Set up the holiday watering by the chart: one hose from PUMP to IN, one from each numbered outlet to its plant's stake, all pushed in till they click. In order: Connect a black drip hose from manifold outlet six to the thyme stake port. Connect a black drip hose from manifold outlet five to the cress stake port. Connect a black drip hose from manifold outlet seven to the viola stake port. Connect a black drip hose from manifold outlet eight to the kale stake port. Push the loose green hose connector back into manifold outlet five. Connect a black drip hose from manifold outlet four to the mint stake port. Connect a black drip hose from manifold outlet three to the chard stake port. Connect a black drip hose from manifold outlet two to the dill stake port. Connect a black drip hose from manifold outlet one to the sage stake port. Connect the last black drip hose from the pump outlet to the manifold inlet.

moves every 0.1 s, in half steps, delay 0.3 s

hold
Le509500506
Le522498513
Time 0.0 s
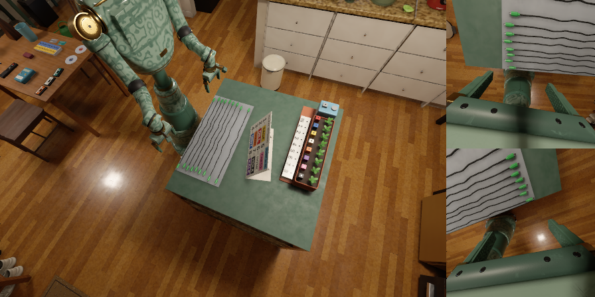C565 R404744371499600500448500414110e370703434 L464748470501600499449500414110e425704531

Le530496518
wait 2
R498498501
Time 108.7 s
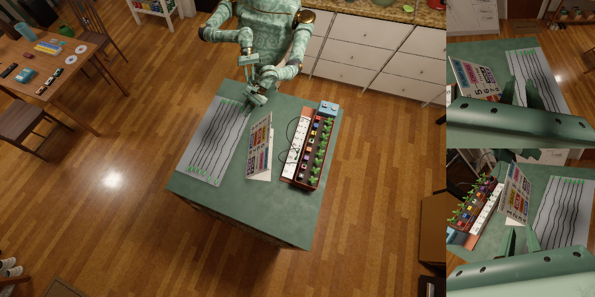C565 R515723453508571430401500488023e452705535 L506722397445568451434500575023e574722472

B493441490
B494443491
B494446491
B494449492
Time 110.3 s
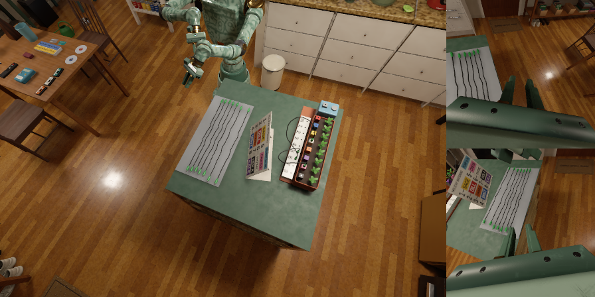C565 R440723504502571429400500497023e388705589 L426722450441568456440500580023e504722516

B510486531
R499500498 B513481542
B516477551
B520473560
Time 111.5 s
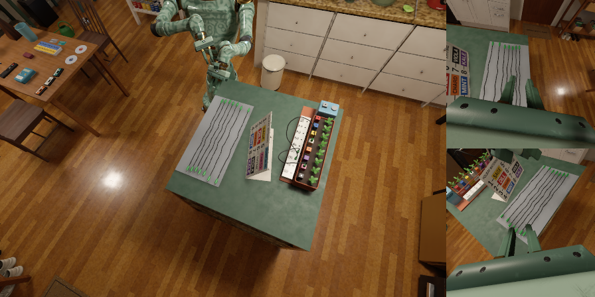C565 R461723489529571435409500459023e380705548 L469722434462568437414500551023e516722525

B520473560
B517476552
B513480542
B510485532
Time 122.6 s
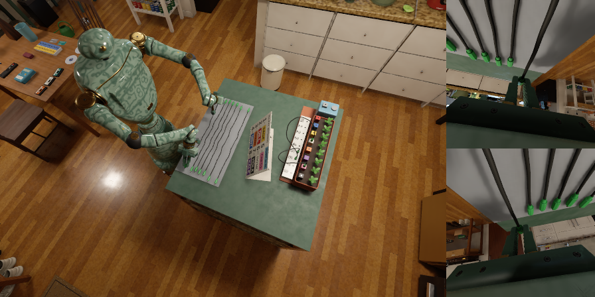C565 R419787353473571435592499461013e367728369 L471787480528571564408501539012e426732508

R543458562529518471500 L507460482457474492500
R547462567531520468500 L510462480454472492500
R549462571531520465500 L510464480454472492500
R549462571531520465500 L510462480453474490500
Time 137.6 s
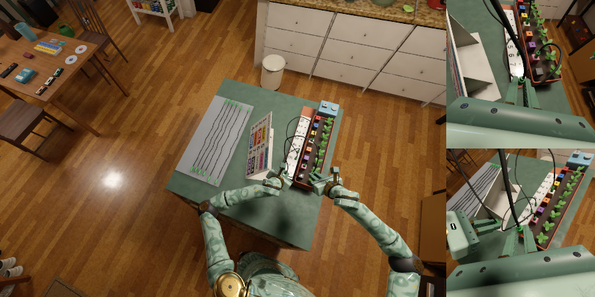C565 R585738324479570568596500530013e641721233 L559761330547571552574500433012e464735281

L536544566
L534538577
L532534578
L529528570
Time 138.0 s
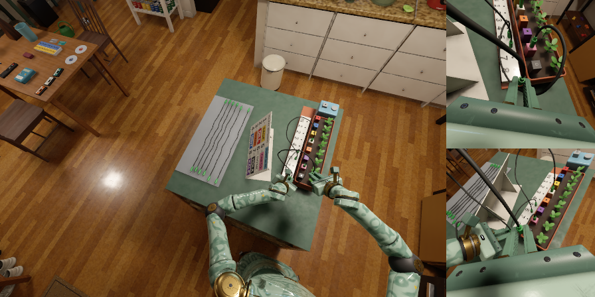C565 R585738324479570568596500530013e641721233 L567775331548571552573500432012e472742280

L523522558
L514512539
L507506522
L503502510
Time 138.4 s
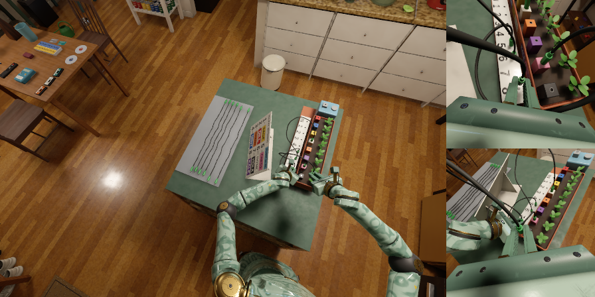C565 R585738324479570568596500530013e641721233 L574783346548571551573500432012e485743282

L501500504500500500500
hold
hold
L500498500
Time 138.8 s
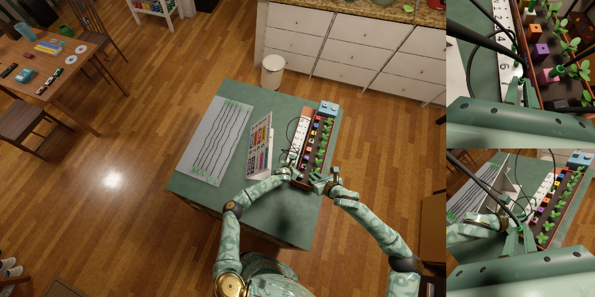C565 R585738324479570568595500530013e641721233 L577785352548571552573500432012e491742282

hold
hold
hold
L504502502
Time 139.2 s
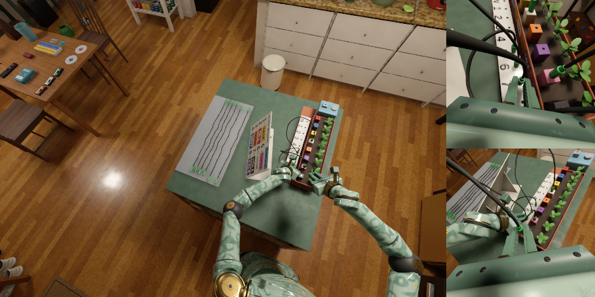C565 R585738324479570568595500530013e641721233 L577785352548571552573500432012e491742282

L505504504
L505506504
L502508503
L501510502
L500510500
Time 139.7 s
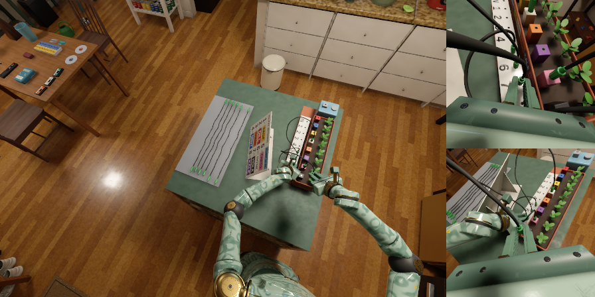C565 R585738324479570568595500530013e641721233 L577786353548571552573500432012e492742282

L500510497
L500510497
L499512498
L499514498
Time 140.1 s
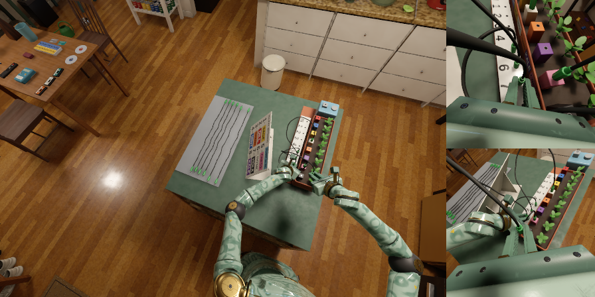C565 R585738324479570568595500530013e641721233 L578788354548571552573500432012e493742282

L499516498
R500500500 L499520498
L499524498
L499526498
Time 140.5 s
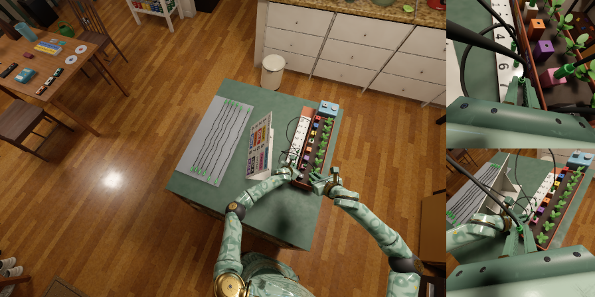C565 R585738324479570568595500530013e641721233 L578789353549570552573500432012e493743281

L499530498
L499528498
L499530498
L499536498
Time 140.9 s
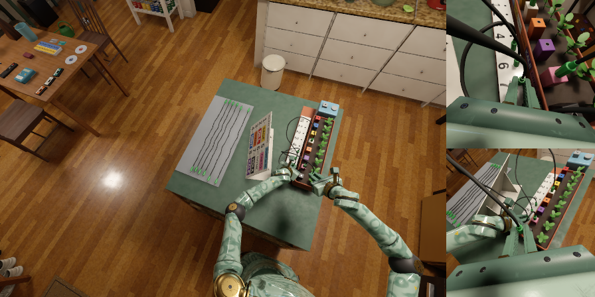C565 R585738323479570568595500530013e641721233 L578790353549569553573500432012e494744281

L502504503500500500500
L500504500497500502500
hold
hold
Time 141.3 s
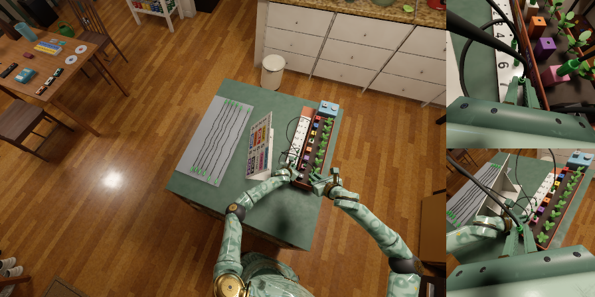C565 R585738323479570568595500530013e641721233 L578791353550568554573500432012e494745280

hold
hold
L500504500498500501500
hold
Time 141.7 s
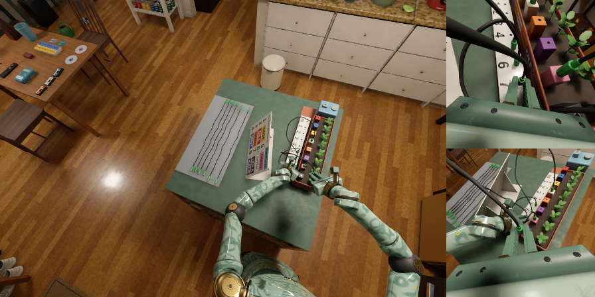C565 R585738323479570568595500530013e641721233 L578791353549569553573500432012e493745281

L500500500500500500500
hold
hold
hold
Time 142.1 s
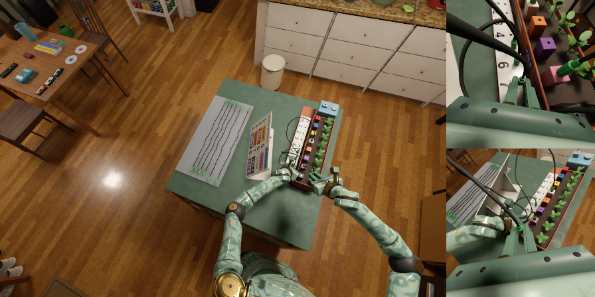C565 R585738324479570568595500530013e641721233 L578791353549569553573500432012e493744281

L500500500500500500510
hold
hold
hold
hold
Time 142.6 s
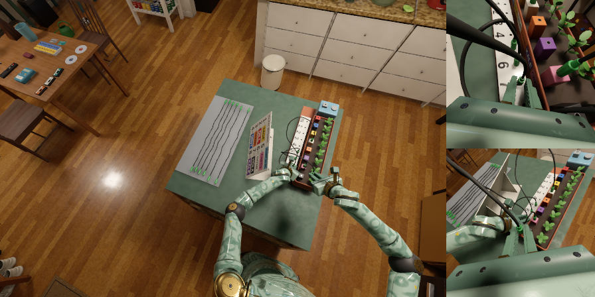C565 R585738324479570568595500530013e641721233 L578791353549569553573500432022e493745281

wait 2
L498496497498500501500
L495492494497500502500
L492482489
L488472484
L481464471
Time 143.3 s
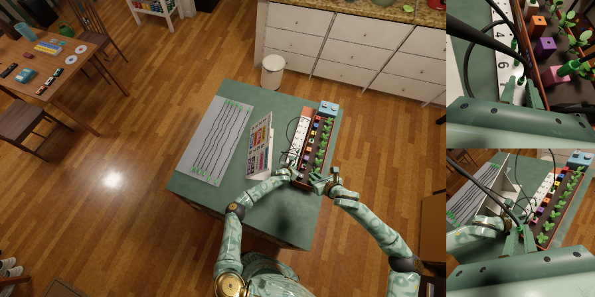C565 R585738324479570568595500530013e641721233 L578791353549570552573500432022e493744281

L478462457
L476462443
R499500498 L473464433
R498512501 L471464427
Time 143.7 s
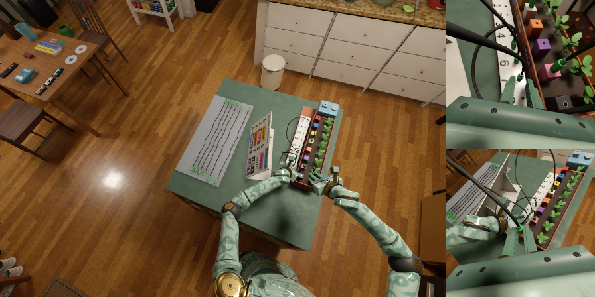C565 R585738324479570568595500530013e641721233 L575785350549570552573500432022e488744281

R498526507 L470464425
R496550515 L468462429
R494574522 L464460434
R492586523 L455460442e448478496
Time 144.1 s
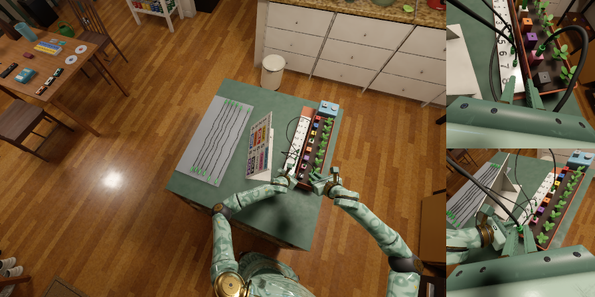C565 R585739324479570568595500530013e641721233 L570778336549570552573500432022e476744280

R491586522 L447456447
R492576516 L441452449
R490562510 L437448455
R496544508 L454464472
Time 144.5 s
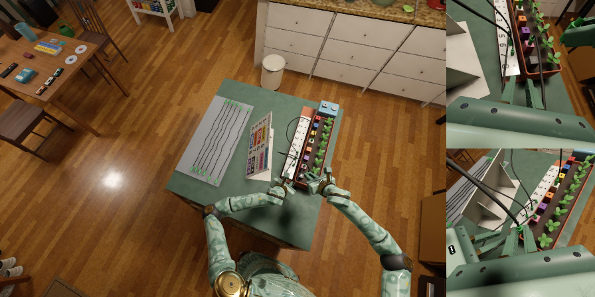C565 R585754329479571567595500530013e637729234 L562770323549570552573500432021e465742279

R500528507 L475478486
R501512504 L487488492
R500506500
hold
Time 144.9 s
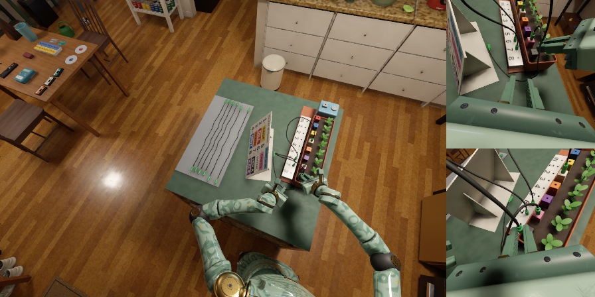C565 R583767331479571568595500530013e633735233 L551761314549570552573500432022e454736276

L499498498
hold
hold
hold
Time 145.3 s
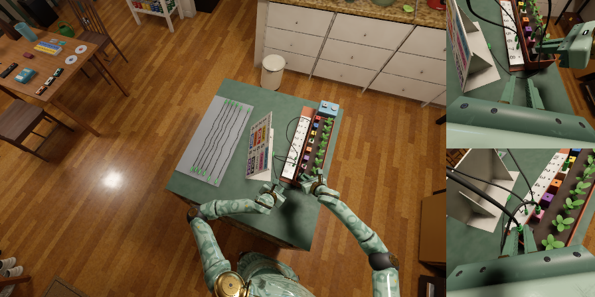C565 R583769332479571568595500530013e632736233 L549759313549571552573500432022e452735276

hold
hold
hold
hold
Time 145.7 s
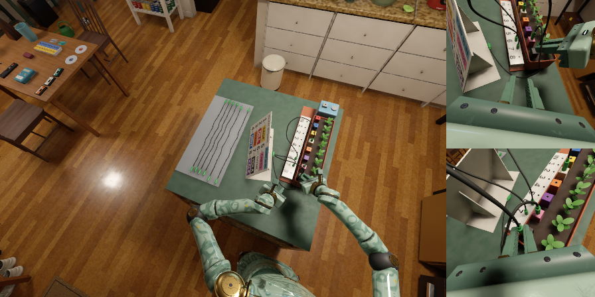C565 R583770332479571568595500530013e632736233 L549759313549571552573500432022e452735276

R501500502
R504502505
R506504505
R506504505
R506504505
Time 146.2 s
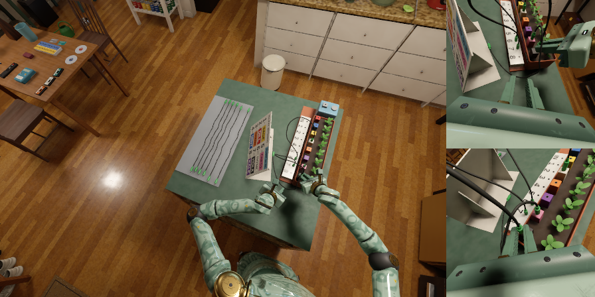C565 R583770332479571568595500530013e632736233 L549759313549571552573500432022e452735276

R505504506
R504504505
R504504502
R502506499
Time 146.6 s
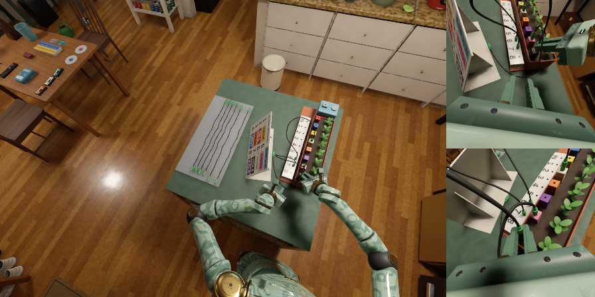C565 R585771334479571567595500530013e632736234 L549759313549571552573500432022e452735276

R502508499
R499510498
R499510498
R499512498
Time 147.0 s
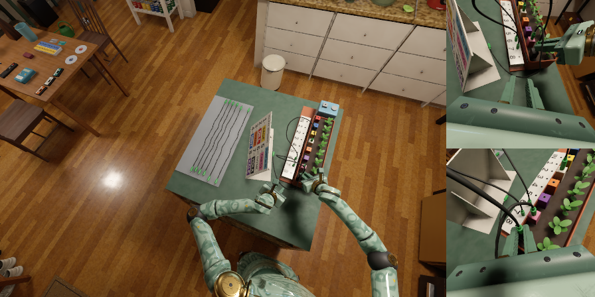C565 R585772334479571567595500530013e631737234 L549759313549571552573500432022e452735276

R500516500
R500518500
R500522500
R500524500
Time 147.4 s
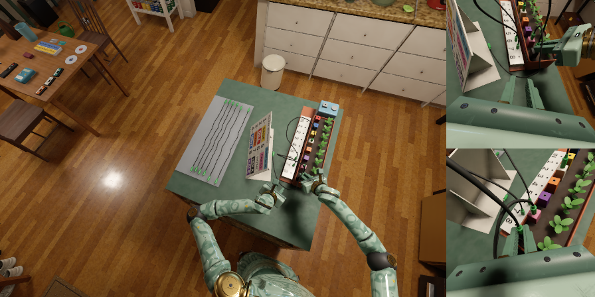C565 R585773334479570568595500530013e631738233 L549759313549571552573500432022e452735276

R500528500
R500532500
R500528500
R500534500
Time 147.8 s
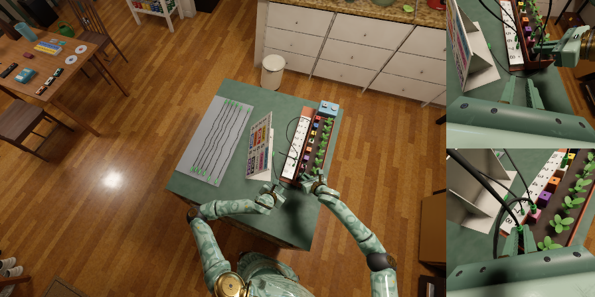C565 R585775334479569569595500530013e631738233 L549759313549571552573500432022e452735276

R500538500 L501502504
R500502503496500501500
R500502503494500499500
hold
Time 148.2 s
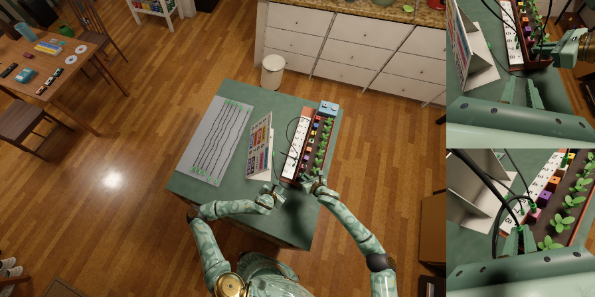C565 R585775334479568570596499530013e631740232 L549759313549570552573500432022e452735276

hold
hold
hold
R501500502
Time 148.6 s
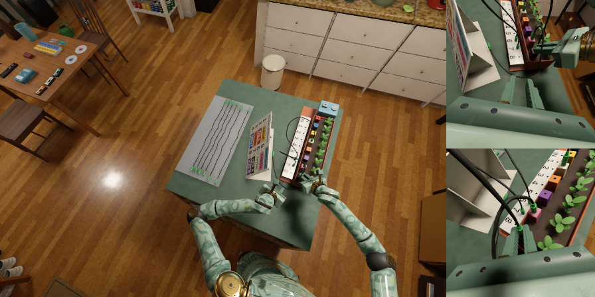C565 R585775334479570569595500530012e631739233 L549759313549571552573500432022e452735276

hold
hold
hold
R500500500
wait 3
R500500500500500500510 L499488498
L500476500
L500458500
